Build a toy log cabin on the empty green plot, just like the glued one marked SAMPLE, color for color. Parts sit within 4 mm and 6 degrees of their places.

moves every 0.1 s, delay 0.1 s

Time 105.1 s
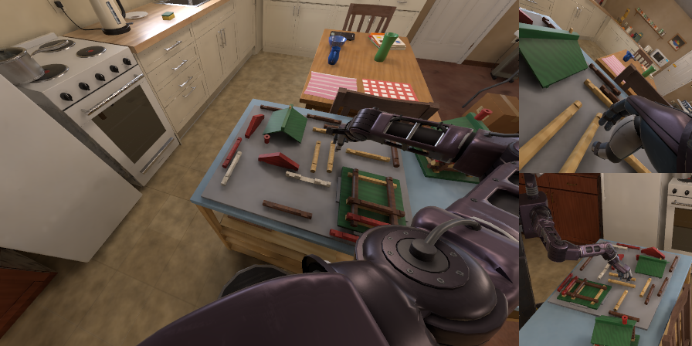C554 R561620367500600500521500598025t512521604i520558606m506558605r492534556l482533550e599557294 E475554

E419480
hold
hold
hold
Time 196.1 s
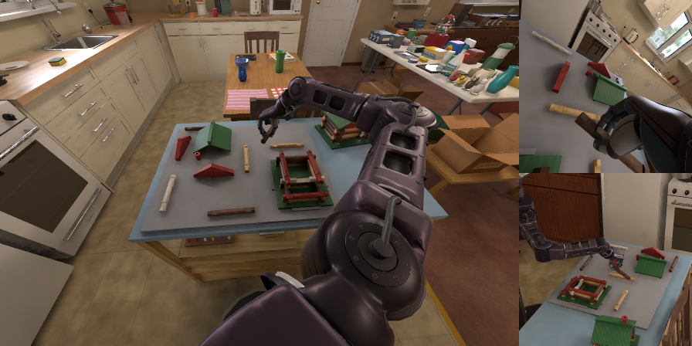C549 R507601384500600500411500545014t512526604i520551605m505552605r492534548l482534544e570555325 E455549

R512499491500519500500
R512500491500519500500
R513500491500518500500t503515495i498492498r500501499l500501499
R513499491500518500500
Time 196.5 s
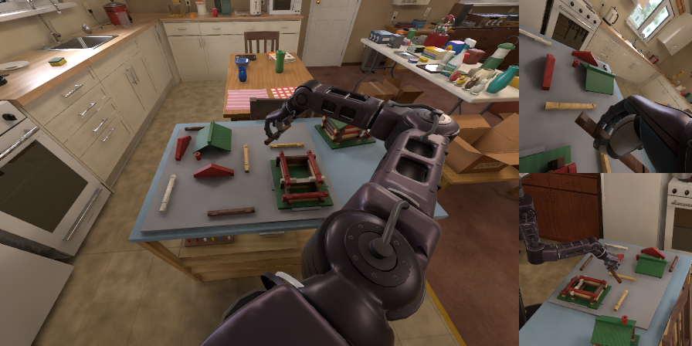C549 R512601380500600500426500567013t512526604i520551605m505552605r492534548l482534544e576556319 E455549

R512500491500519500500
R512501492500518500500
R512501492500518500500t501514495r499501500
R512502492500518500500
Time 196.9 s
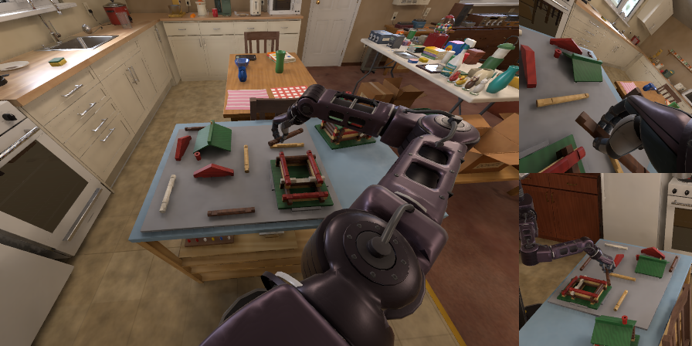C549 R518602377500600500445500584013t513526604i519552606m505552605r492535547l482535543e581556314 E455549

R511503492500519500500
R511505492500519500500
R510507492500519500500
R510509493500518499500e502503496
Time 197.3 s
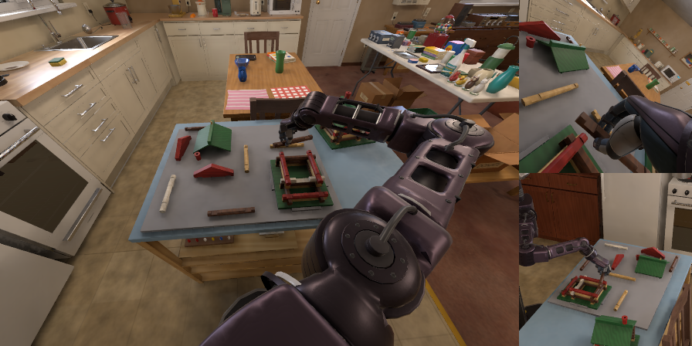C549 R523603374500600500470500595013t513526604i519552606m505552605r491536547l482535543e584556311 E455549

R508512494499516499500e501503498
R507514495499514500500e500502499
R504514496500508500500e499501499
R502513497
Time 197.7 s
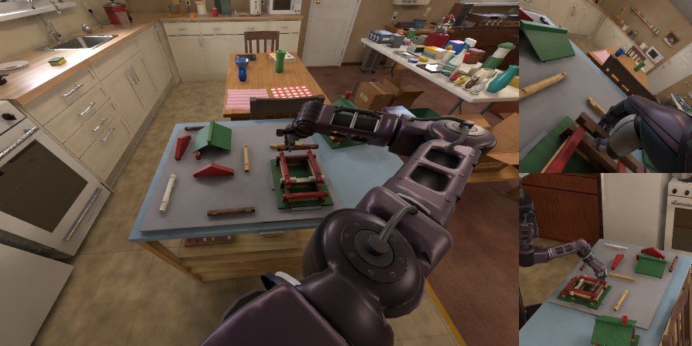C549 R526608372500600500491500600013t513526604i519552606m505552605r491536547l482535543e585556310 E455549

R500508499
hold
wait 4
R498500500500501500500
hold
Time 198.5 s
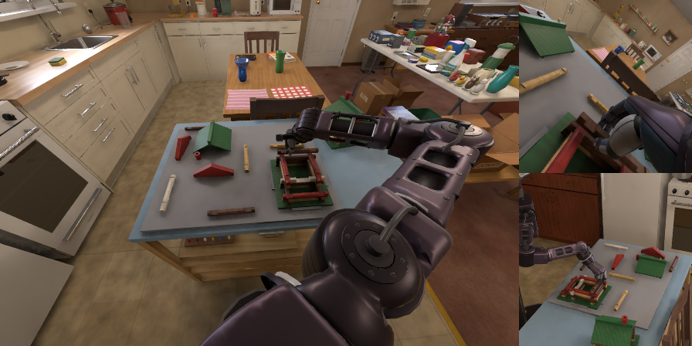C549 R527611372500600500491500600013t513526604i519552606m505552605r491536547l482535543e585556310 E455549

hold
hold
R499503500500499500500t500514496
R499508500500498500500
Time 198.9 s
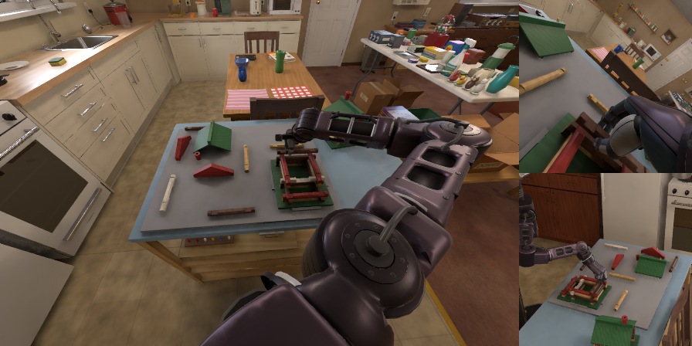C549 R526611372500600500492500600013t513526604i519552606m505552605r491536547l482535543e584556311 E455549

R499508500
R499506499
R499504499
R499504499
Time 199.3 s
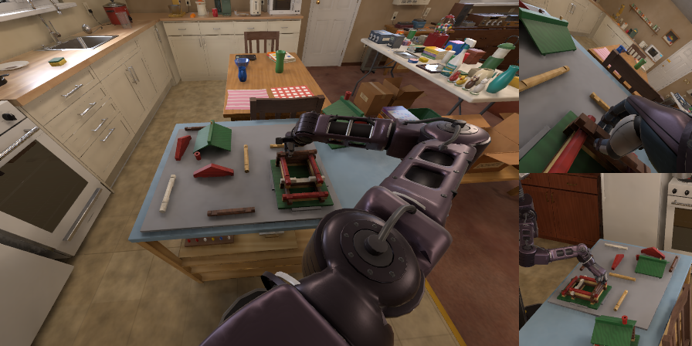C549 R526615372500600500491500600013t511526604i519551606m505552605r491536547l482535543e584556311 E455549

hold
R499503500
hold
hold
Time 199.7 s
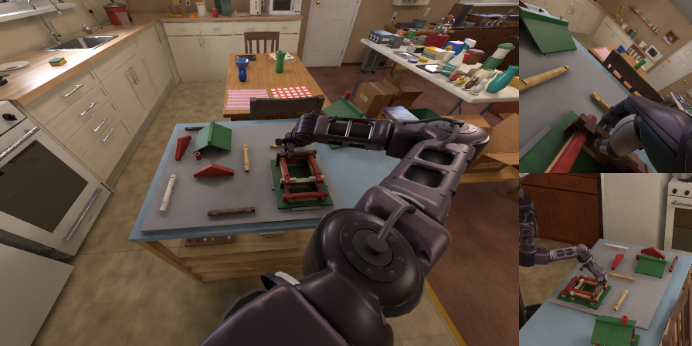C549 R526615372500600500491500600013t511526604i519551606m505552605r491536547l482535543e584557312 E455549

hold
R499500500
R499499499500501500500
R499500499502503500500
R499501499504505501500t503515496
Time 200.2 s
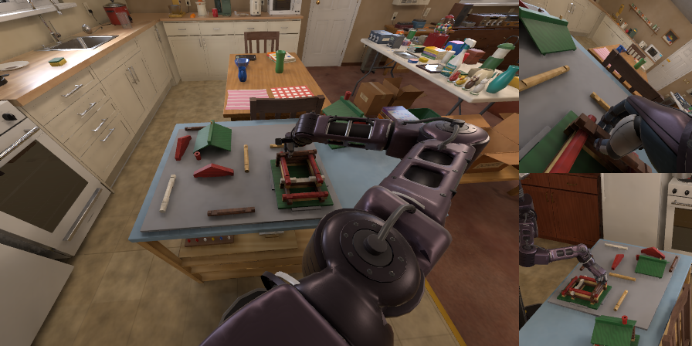C549 R526615372500600500492500600013t511526604i519551606m505552605r491536547l482535543e584556311 E455549

R499502499504503501500
R499503500
R499504500
R499505500
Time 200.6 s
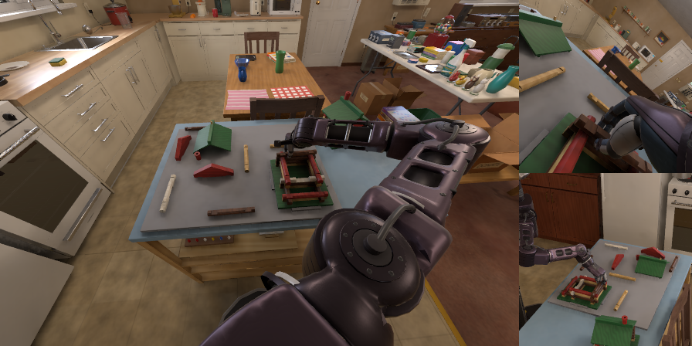C549 R526615373499600505495495600013t511526604i519551606m505552605r491536547l482535543e584557312 E455549

R499505500
R499505500
R499505500500501500500
hold
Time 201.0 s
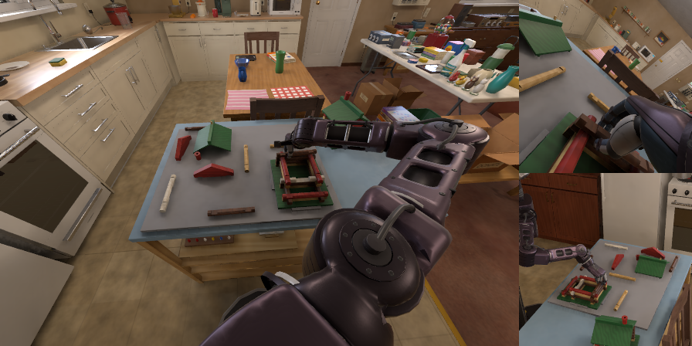C549 R526616373499600505495495600013t511526604i519551606m505552605r491536547l482535543e584557312 E455549

hold
hold
Rt502511497i500495499m500495499
Rt501504499i500498499m500498499
Rt500499500i500501500m500501500
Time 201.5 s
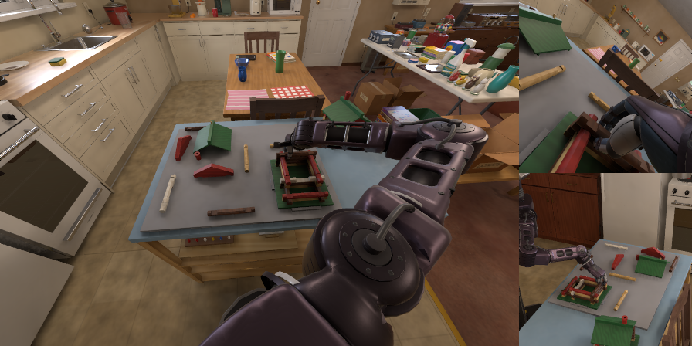C549 R526617372498600505496495600013t512526605i520551606m505552605r491536547l482535543e584557312 E455549

Rt500497500i499503500m500503500
Rt500495500i500505500m500505500
Rt500494500i500507500m500506500r500500501l500499503
Rt500497500i500505500m500504500r500499505
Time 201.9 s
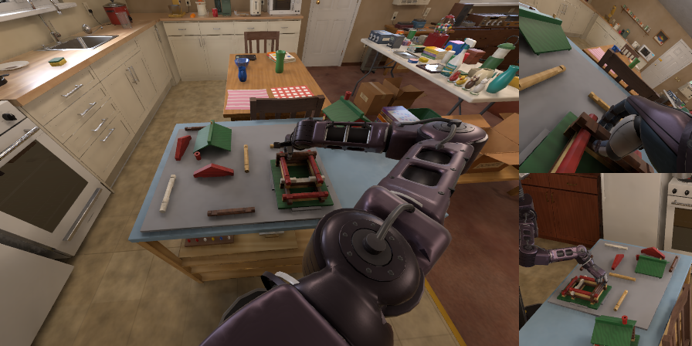C549 R526617372498600505496495600022t512522605i519555606m505556605r491536547l482535543e584557312 E455549

Ri500502500l501498505
R499498499r500499502l500500503
R499491499t501501500r500500502l500500502
R497483499l500500501
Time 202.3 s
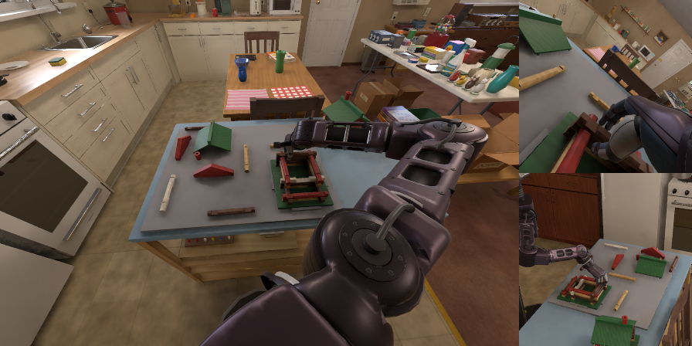C549 R526616372499600505496495600027t512520605i519559606m505559605r491534552l482533548e584557312 E455549

R484479496499498500500r500500502
R470480492499495499500r500500502l501500501
R458486490500489499500
R454493489500484500500
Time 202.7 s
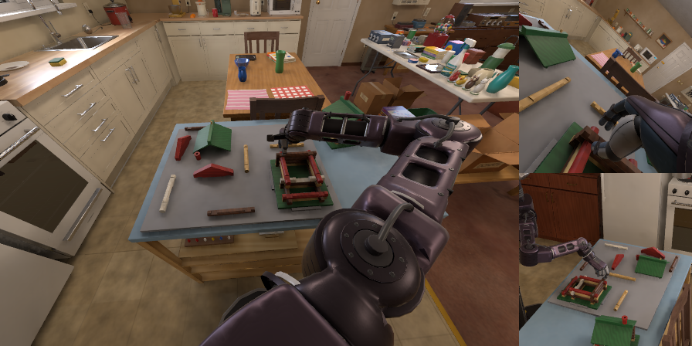C549 R518608370499600504491496600026t513520605i519559606m505559605r491534554l482533549e582556314 E455549

R455498489499482500500r500500501l500500501
R456499489499481500500
R458499489500480500500r500499501
R458500489500480500500
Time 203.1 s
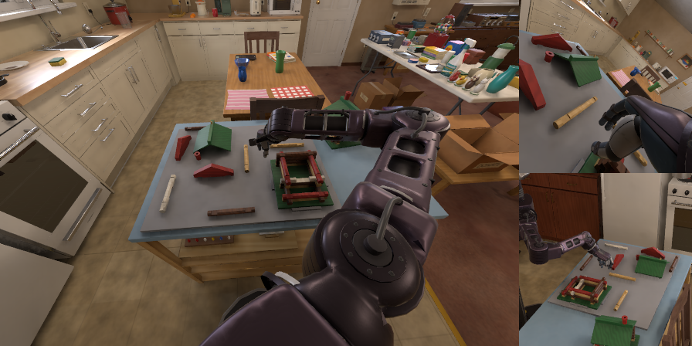C549 R500607366498600503466497594026t513520605i519559606m505559605r491534555l482533550e574556321 E455549

R458500489499481500500
R458500490499481500500e476497517
R458499490500481500500e475496516
R458499490500481500500e474497516
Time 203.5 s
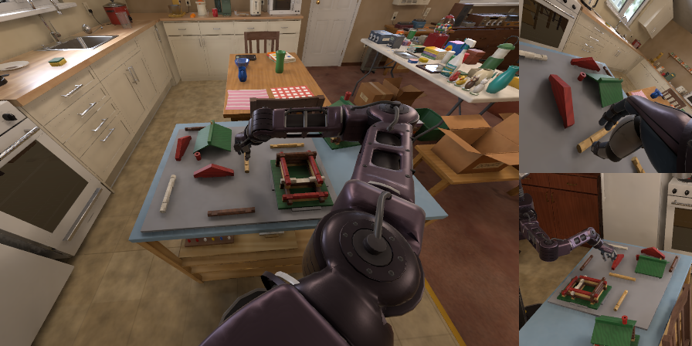C549 R485608362498600501444498583026t513520605i519559606m505559605r491533556l482533550e565557328 E455549

R458500489500481500500e471500515
R458499489500481500500e471499514
R458499489500480500500e469499513
R458499489500480499500e467499512
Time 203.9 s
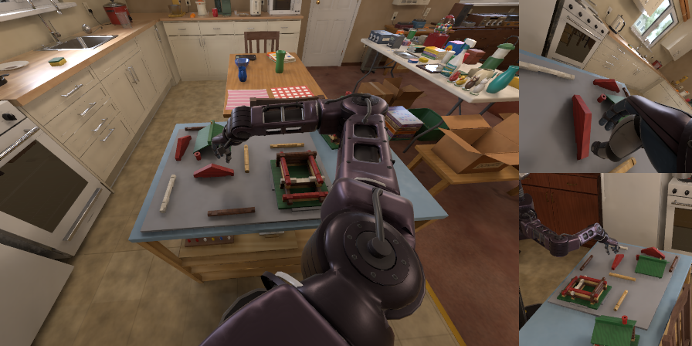C549 R466608358498600501421498562026t513520605i519559606m505559605r491533556l482533550e553555334 E455549

R458500489500481499500e466498510
R458500489500481500500e465498509
R458500489500481500500e465499507
R459500489500481500500e464501505
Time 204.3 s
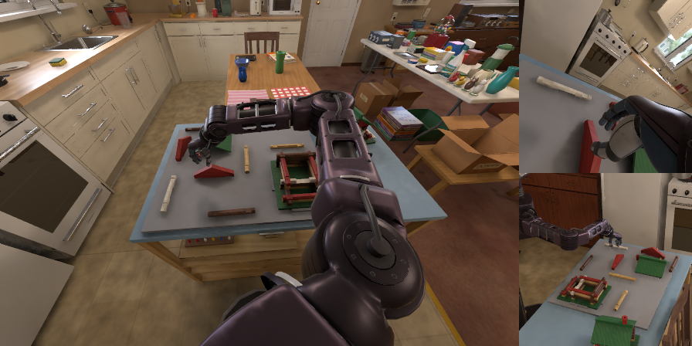C549 R449609353499600500407499537026t513520605i519559606m505559605r491533556l482533550e538555338 E455549

R458501489500481500500e462502503
R459504489500481500500e461504501
R459508489501481500500
R459512489501481500500
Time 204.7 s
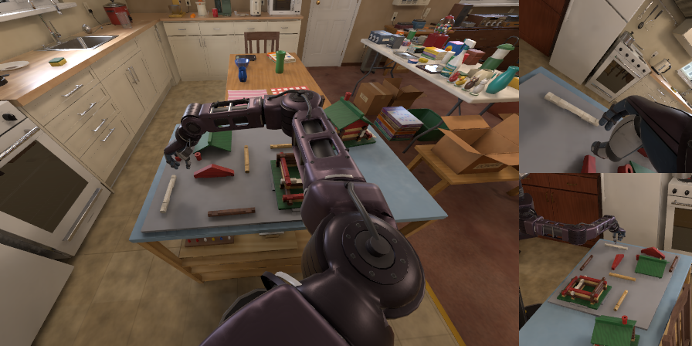C549 R432609349500600500401500511026t513520605i519559606m505559605r491533556l482533550e522555340 E455549

R464520490501486500500
R470526491500490500500
R483525495
R493519497
